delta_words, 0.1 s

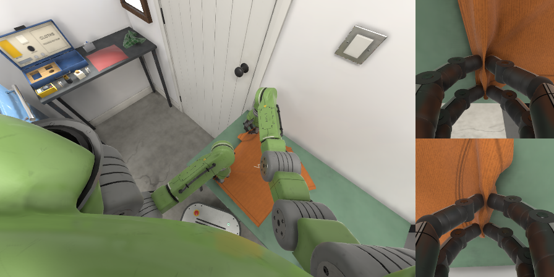R 243 728 464, 0 100 1, -69 -1 73, 0, tips 18 -6 147, 18 9 147, -18 5 148, -18 -12 147. L 51 743 213, 0 100 0, 69 0 -73, 0, tips 18 6 147, 18 -9 148, -18 -7 148, -18 9 147. Base. Camera 1564, 0 87 49, 100 0 0

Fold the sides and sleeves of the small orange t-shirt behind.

R right 6 up 15 near 3 tipnear 1 cw 1t500530481i500460472m500459469r500542471 L left 1 up 11 away 3 tipaway 0t500470481i500543470m500541469r500459471 B500500500
